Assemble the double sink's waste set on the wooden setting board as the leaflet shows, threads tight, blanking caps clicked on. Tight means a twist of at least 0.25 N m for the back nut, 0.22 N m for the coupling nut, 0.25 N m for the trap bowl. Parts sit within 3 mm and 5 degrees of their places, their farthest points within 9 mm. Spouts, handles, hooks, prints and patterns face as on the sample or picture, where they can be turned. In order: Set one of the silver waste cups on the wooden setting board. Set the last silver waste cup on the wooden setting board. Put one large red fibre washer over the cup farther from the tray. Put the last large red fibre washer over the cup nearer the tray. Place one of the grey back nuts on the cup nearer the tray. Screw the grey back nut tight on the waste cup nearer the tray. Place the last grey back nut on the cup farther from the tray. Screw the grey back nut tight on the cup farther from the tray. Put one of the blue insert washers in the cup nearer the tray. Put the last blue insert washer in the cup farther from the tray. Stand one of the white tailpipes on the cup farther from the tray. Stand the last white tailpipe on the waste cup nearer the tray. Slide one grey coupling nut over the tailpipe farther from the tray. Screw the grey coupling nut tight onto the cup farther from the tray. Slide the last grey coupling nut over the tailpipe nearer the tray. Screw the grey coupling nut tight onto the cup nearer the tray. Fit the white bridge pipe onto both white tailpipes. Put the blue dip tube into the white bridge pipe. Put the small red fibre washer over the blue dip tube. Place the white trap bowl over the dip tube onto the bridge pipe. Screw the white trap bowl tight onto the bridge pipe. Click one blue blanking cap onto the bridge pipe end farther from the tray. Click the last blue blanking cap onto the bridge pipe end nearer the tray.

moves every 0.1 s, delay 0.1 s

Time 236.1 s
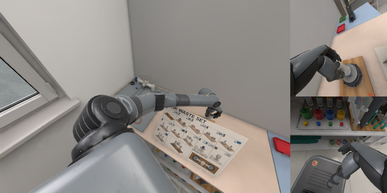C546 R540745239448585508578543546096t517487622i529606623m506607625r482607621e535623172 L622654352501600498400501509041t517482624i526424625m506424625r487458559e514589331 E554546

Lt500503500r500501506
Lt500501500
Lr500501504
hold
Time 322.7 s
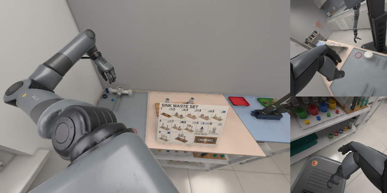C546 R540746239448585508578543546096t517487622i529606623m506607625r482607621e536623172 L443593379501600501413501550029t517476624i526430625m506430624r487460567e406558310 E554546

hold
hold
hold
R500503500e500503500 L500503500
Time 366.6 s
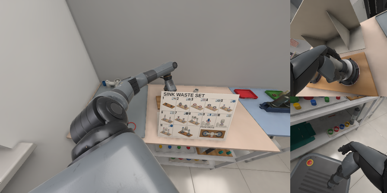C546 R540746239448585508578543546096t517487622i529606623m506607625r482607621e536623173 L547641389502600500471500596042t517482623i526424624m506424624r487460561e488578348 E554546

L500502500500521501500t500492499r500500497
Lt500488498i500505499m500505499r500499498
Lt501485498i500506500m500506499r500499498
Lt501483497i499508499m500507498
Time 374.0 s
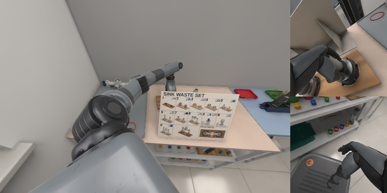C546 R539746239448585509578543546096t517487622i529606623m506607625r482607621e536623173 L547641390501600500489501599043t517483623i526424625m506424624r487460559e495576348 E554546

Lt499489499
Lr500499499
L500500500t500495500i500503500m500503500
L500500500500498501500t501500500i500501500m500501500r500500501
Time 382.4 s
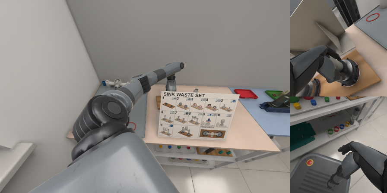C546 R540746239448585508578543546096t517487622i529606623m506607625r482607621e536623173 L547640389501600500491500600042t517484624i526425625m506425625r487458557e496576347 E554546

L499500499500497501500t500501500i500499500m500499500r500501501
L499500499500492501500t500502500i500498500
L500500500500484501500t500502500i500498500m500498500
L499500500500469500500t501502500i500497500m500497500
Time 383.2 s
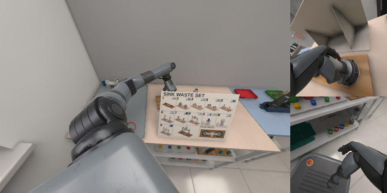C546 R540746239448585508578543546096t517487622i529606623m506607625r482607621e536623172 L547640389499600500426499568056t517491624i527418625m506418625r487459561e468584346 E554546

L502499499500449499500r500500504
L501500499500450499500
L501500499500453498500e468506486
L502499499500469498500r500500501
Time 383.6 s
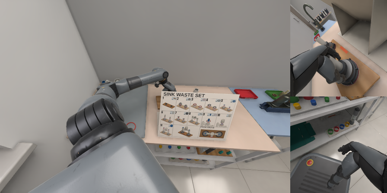C546 R540746239448585508578543546096t517487622i529606623m506607625r482607621e536623173 L547640389499600500400499499056t517490624i527418625m506418625r487460566e450585341 E554546

hold
hold
hold
hold
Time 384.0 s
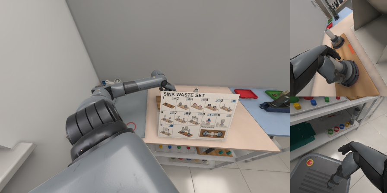C546 R540746239448585508578543546096t517487622i529606623m506607625r482607621e536623172 L548640389500600500402500481055t517490624i527418625m506418625r487460567e448586340 E554546

hold
Lt500495500i500505500m500505500
L501501501500501500500
L501501501500503500500t500495500i500505500m500505500
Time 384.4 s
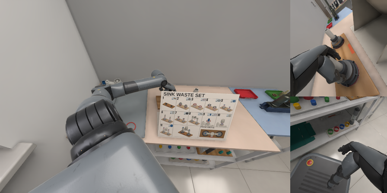C546 R540746239448585508578543546096t517487622i529606623m506607625r482607621e536623173 L548640389500600500402500481051t517488624i527420625m506420625r487460567e449586340 E554546

L500501500500505500500t500496500i500504500m500504500
L500501501500514500500t501492499i500503500m500504499r500500499
L499501501500531501500t501479496i499509499m500510497r500500497
L499502501500546501500t502468492i499514497m500515495
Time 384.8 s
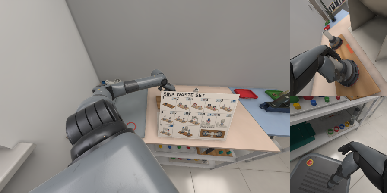C546 R540746239448585509578543546096t517487622i529606623m506607625r482607621e536623173 L548641389500600500400500498044t518484624i526424625m506423625r487460566e453585342 E554546

L500502501500552500500t501474494i499513498m500514496r500500497
L501502500500552500500t501477495r500500497
L501503500500551500500t500480496i499510498m500511497r500500497
L500503500500552501500t500485497i499507499m500509498r500500497
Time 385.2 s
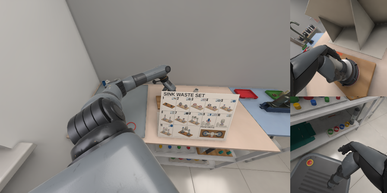C546 R540746239448585509578543546096t517487622i529606623m506607625r482607621e536623173 L548641390500600500425500566041t518483623i526425625m506424624r487460562e473582347 E554546

L500503500500552501500t499488498i500505499m500507499r500500497
L501503500500549501500t499491499i500504500m500505500
L501502500500531501500m500505499r500499498
L501502499500511501500m500506499r500499498
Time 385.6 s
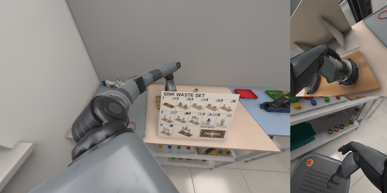C546 R540746239448585509578543546096t517487622i529606623m506607625r482607621e536623173 L547641390501600500487500599043t517484623i526425625m506424625r487460559e496576347 E554546

hold
hold
L500500500500499501500t499492499i500502499m500504499r500499499
L500500500501497501500t500497500i500501500m500501500r500499500
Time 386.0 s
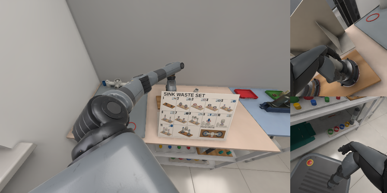C546 R540746239448585508578543546096t517487622i529606623m506607625r482607621e536623173 L548641389501600499491501600043t517484624i526426625m506425625r487459557e497576347 E554546

L500500500501492501500t500501500i500499500m500499500r500500501
L500500500500484500500t500502500i500499500m500499500r500501501
L500500500500469499500t501502500i500498500m500498500
L500500500500456500500t501502500i500498500m500498500
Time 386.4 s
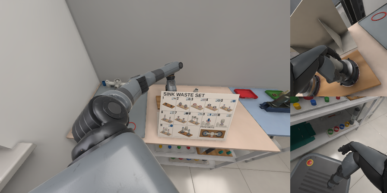C546 R540746239448585508578543546096t517487622i529606623m506607625r482607621e536623173 L548641389500600500473500596046t517486624i526424625m506423625r487459558e487579348 E554546

L498499500500450500500t501505500i501493500m500494500r500500501
L498499500500448499500t500503500r500501505e438511492
L500499499500448499500i500496500
L501499499500449499500r500501506
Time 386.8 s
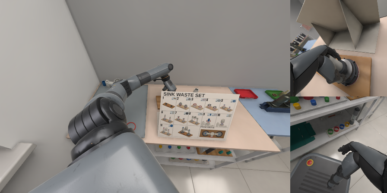C546 R540746239448585508578543546096t517487622i529606623m506607625r482607621e536623173 L547641390499600501415499552056t517490624i527417625m506418625r487459561e462584345 E554546

L502500500500450499500r500500505
L503500500500453498500e469506486
L502500499500469498500
L501499499
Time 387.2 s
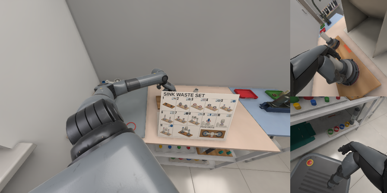C546 R540746239448585508578543546096t517487622i529606623m506607625r482607621e536623173 L548640389500600500401499486056t517490624i527417625m506417625r487460566e449586340 E554546

hold
hold
hold
hold
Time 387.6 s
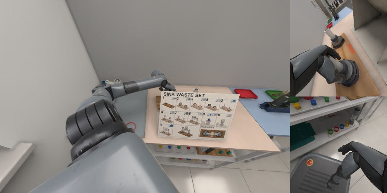C546 R540746239448585508578543546096t517487622i529606623m506607625r482607621e536623173 L548640389500600500402500481056t517490624i527417625m506417625r487460566e449586340 E554546

hold
L500501500
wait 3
Lt499495500i500505500m500505500
L500500500500501500500
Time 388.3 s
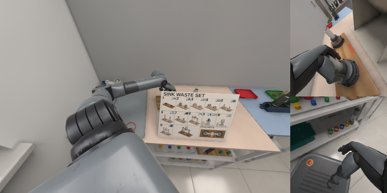C546 R540746239448585508578543546096t517487622i529606623m506607625r482607621e536623173 L548641389500600500402500481055t517489624i527418625m506418625r487460566e449586340 E554546

L500500500500503500500t500495500i500505500m500505500
L500500500500505500500t500496500i500504500m500504500
L499501500500514500500t500501500i500501500m500501500
L499501500500532501500t501491499i500504499m500504499r500500499
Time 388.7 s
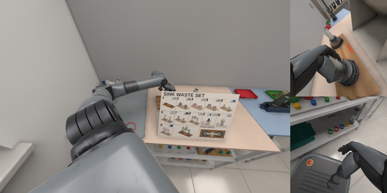C546 R540746239448585508578543546096t517487622i529606623m506607625r482607621e536623173 L548641389500600500400500492046t517485624i526423625m506423625r487460566e450586341 E554546

L499502500500546501500t502478496i499510498m500510497r500500497
L500502500500551500500t503467492i499516497m500516495
L500502500500551500500t502472493i499514497m500513496r500500497
L499502500500551500500t501474494i499514498m500513497r500500497
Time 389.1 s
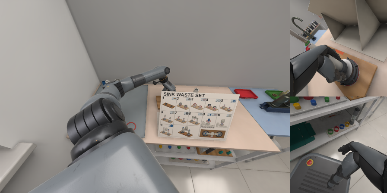C546 R540746239448585508578543546096t517487622i529606623m506607625r482607621e536623173 L548641390500600500419500559042t517483623i526424624m506424624r487460563e467583346 E554546

L499503500500552501500t501478495i499512498m500511497
L500504500501552501500t501482497i499510499m500510498r500500497
L500504501500549501500t501487498i499507499m500507498r500500497
L499503501500531501500t500489499i500506500m500506499
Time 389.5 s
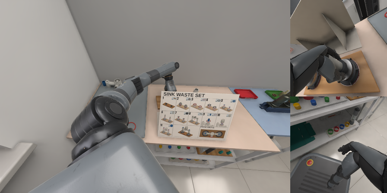C546 R540746239448585509578543546096t517487622i529606623m506607625r482607621e536623173 L547641390502600500481501598042t517483623i526424625m506424624r487460560e493577348 E554546

Lt500491499r500499498
L499503500i500506499m500505499r500499498
Lt500491499
Li500505499r500499499
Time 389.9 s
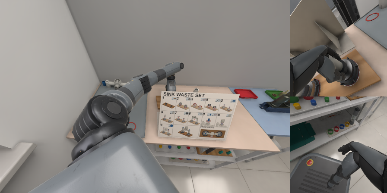C546 R540746239448585508578543546096t517487622i529606623m506607625r482607621e536623173 L548641390502600500491501600043t517484624i526424625m506424624r487459557e497576347 E554546

L501500500500500500500t500493499i500504499m500504499
L500500500500499501500t500498500i500501500m500501500
L498501500500497502500t500501500i500499500m500499500r500501501
L498500500501491502500t500501500i500499500m500499500
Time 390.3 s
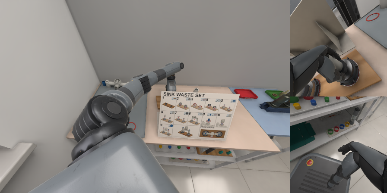C546 R540746239448585508578543546096t517487622i529606623m506607625r482607621e536623173 L547641389501600499490501599045t516485624i526424624m506423625r487458557e496576347 E554546

L499500500501484501500t500502500i500498500m500498500
L499500501500470500500t500502500i500497500m500498500
L499500501500456499500t500505500i501494500m500495500r500500501
L499499500500450499500t501504500r500501505
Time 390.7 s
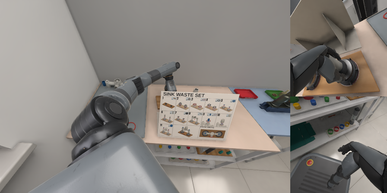C546 R539746239448585508578543546096t517487622i529606623m506607625r482607621e535623172 L547641390499600500450499586051t516487624i527420624m506420625r487459558e481581348 E554546

L500498499500448499500r500501506e439510493
L501498499500448499500r500501506
L502499499500449499500t500499500r500500504
L502500500500450498500
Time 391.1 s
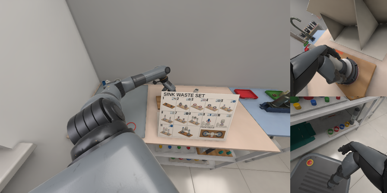C546 R540746239448585508578543546096t517487622i529606623m506607625r482607621e536623173 L547641390498600500404498527056t517490624i527417624m506417625r487460565e458585344 E554546

L502499500500454498500r500500502
L502499499500469498500r500500501
L502500499500487499500
hold
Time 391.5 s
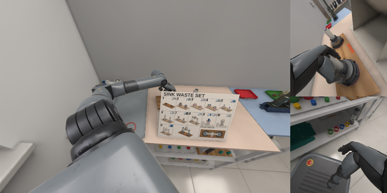C546 R540746239448585508578543546096t517487622i529606623m506607625r482607621e536623173 L548641390500600500402500481055t517489624i527417624m506417625r487460566e449585340 E554546

hold
L500500500
hold
hold
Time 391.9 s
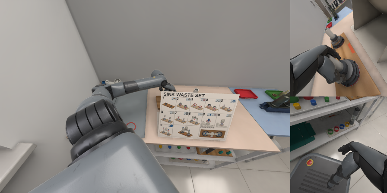C546 R540746239448585508578543546096t517487622i529606623m506607625r482607621e536623173 L548641390500600500402500481055t517489624i527417624m506417625r487460566e449585340 E554546

L500499499
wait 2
Lt500498500i500502500m500502500
L500500500500501500500t500495500i500505500m500505500
L500499499500502500500m500505500
L500499499500503500500t500496500i500505500m500505500
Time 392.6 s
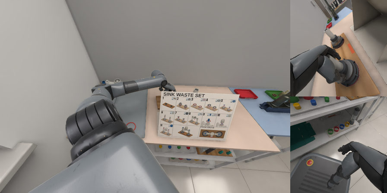C546 R540746239448585508578543546096t517487622i529606623m506607625r482607621e536623173 L548641389500600500402500482050t517486624i527420624m506420625r487460566e449585340 E554546

L500500499500506500500t500501500i500504500m500504500
L500501500500518500500t500492499m500504499
L499502500500533501500t501476495i499510499m500510497r500500498
L499502500500542500500t503463490i499516497m500516495r500500497
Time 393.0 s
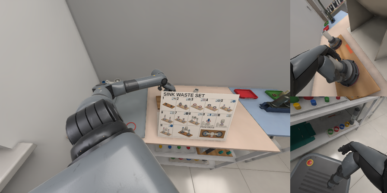C546 R540746239448585508578543546096t517487622i529606623m506607625r482607621e536623173 L548641389500600500400500502044t517484624i526424624m506424625r487460566e453584343 E554546

L500502500500544500500t502468491i499515497m500515495
L500503500500544500500t502471493i499515497m500516496r500500497
L500503499500544501500t501477495i499512498m500513497r500500497
L500503500500544501500t501482497i499509499m500510498
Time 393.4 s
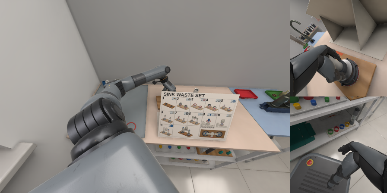C546 R540746239448585508578543546096t517487622i529606623m506607625r482607621e536623173 L548641389501600500421501562041t517482623i526425624m506424624r487460563e470582347 E554546

L500503500500543501500t501486498i500506499m500507499r500500497
L500503499500530501500t500491498i500504499m500505499
L499503499500513501500t499493499i500503500m500504500r500499497
Lt497492499
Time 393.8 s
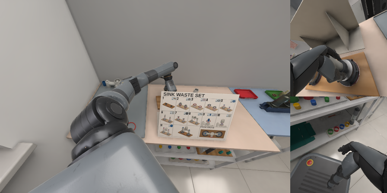C546 R539746239448585508578543546096t517487622i529606623m506607625r482607621e536623173 L547641389501600500461501592043t519484624i526425624m506425624r487460559e485579348 E554546

Lt497489499i500504500m500504499r500499499
L500500500500500500500t498488498i500505499m500505498r500499499
L501500500500499500500t500495500i500502500m500502500r500499500
L501500500500498501500t501501500i500499500m500500501r500501500
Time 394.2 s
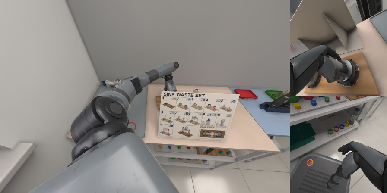C546 R540746239448585508578543546096t517487622i529606623m506607625r482607621e536623173 L547641389501600500462501592043t518484623i526425625m506424625r487459558e485579348 E554546

L501499499500493501500t501502500i500498500m500499500r500501501
L501500499500486501500t501502500i500498500m500499500
L500501500500475500500t500502500i500497500m500497500
L499500500500463500500t500504500i501495500m500495500
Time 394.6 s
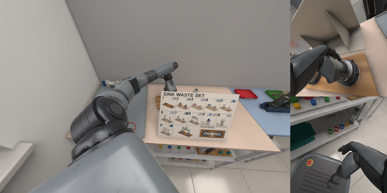C546 R540746239448585508578543546096t517487622i529606623m506607625r482607621e536623173 L548641389500600500448500585048t519487624i526423625m506423625r487459558e477581348 E554546

L499499500500457500500t499504500i501495500m500494500r500500504
L499499500500456499500t499502500m500496499r500501506
L500499500500456499500t499500500e454500490
L501500500500455500500t499499500r500500504
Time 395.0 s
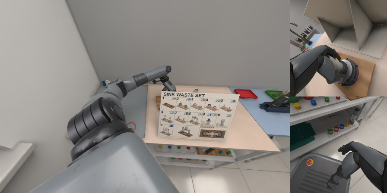C546 R540746239448585508578543546096t517487622i529606623m506607625r482607621e536623173 L548641389499600500408500539056t518490624i527418625m506417625r487460563e458584344 E554546

L501500500500455499500
L501499499500457499500r500500502
L501499499500471499500
L502499499501488499500r500500501
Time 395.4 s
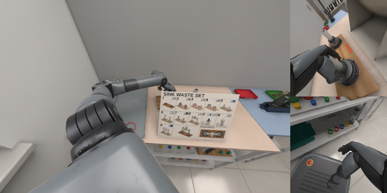C546 R540746239448585508578543546096t517487622i529606623m506607625r482607621e536623173 L548640389499600499403499477056t517490624i527418625m506417624r487460566e448583341 E554546

hold
L500501500
L499501500500500500500
hold
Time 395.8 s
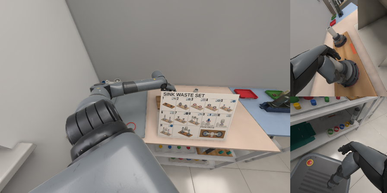C546 R540746239448585508578543546096t517487622i529606623m506607625r482607621e536623173 L548641389500600500404500472056t517490624i527418625m506417624r487460567e447584340 E554546

Lt500495500i500504500m500504500
Lt500490500i499510500m500510500
Lt500488500i499512500m500512500
Lt500493500i499511500m500511500
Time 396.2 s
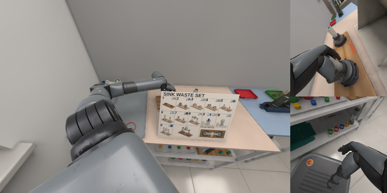C546 R540746239448585508578543546096t517487622i529606623m506607625r482607621e536623173 L548641389500600500404500472045t517485624i526424625m506423624r487460567e447584340 E554546

L500501500t501487498i500504499m500504498r500500499
L500504500t503469492i499512497m500512496r500500497
L500506500t505453482i499519494m500519492
L500507500i498520494r500500497
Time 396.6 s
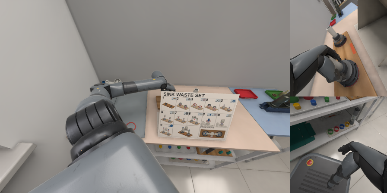C546 R540746239448585509578543546096t517487622i529606623m506607625r482607621e536623173 L548641389500600500404500472041t517483624i526426625m506425624r487460565e447584340 E554546

L501507501t506453481i498524493m500523492r500500497
L501508501r500500497
L501509501t506453481r500500497
hold
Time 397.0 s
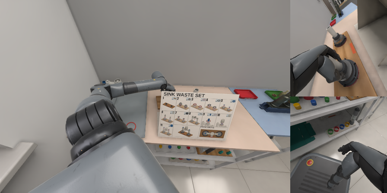C546 R540746240448585509578543546096t517487622i529606623m506607625r482607621e536623174 L548641390500600501404500472040t516482624i526426624m506425624r487460561e448585341 E554546

L500509501r500499497
L500510501499501500500
L500510501499505500500t506454482i498523494r500499498
L500510501499512501500
L500510501499517501500t505455482i498522494m500522492r500499499
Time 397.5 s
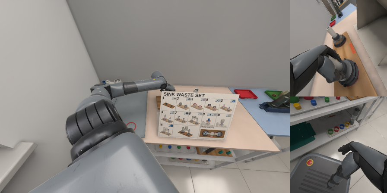C546 R540746240448585509578543546096t517487622i529606623m506607625r482607621e537623174 L548641390501600501403501477040t517482624i526426624m506425624r487459558e449584342 E554546

L501510500500519501500
L501510500500517501500
L501509500499513500500
L501509499499509500500
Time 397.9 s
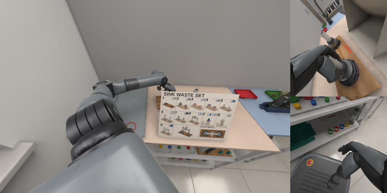C546 R540746240448585509578543546096t517487622i529606623m506607625r482607621e536623174 L548641390500600501400500500040t520482624i526426624m506426624r487458557e452583343 E554546

L501509499499508500500t501454482i498523494m500521493r500499499
L500510499499508501500
L501501501500498500500
Lt499454481i498524493
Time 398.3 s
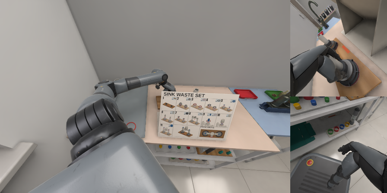C546 R540746240448585509578543546096t517487622i529606623m506607625r482607621e536623173 L548641390500600500400500508040t521482624i526426625m506426624r486457556e452582344 E554546

hold
hold
L502502501
L502503501500502500500t502455483i498523494
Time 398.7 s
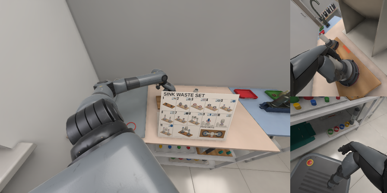C546 R540746239448585509578543546096t517487622i529606623m506607625r482607621e536623173 L548641390500600501400500504040t518482623i526426625m506425624r486457556e452582343 E554546

L502505501500505500500
L502507501500508500500t501456484i498522494m500521493
L502508501500509500500t501457484i498521494m500520493
L501501501500499500500t500457484
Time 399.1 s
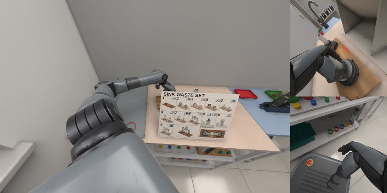C546 R540746240448585509578543546096t517487622i529606623m506607625r482607621e536623174 L548641390501600501401501511040t519483624i526426625m506426624r486457556e454583344 E554546

hold
hold
hold
hold
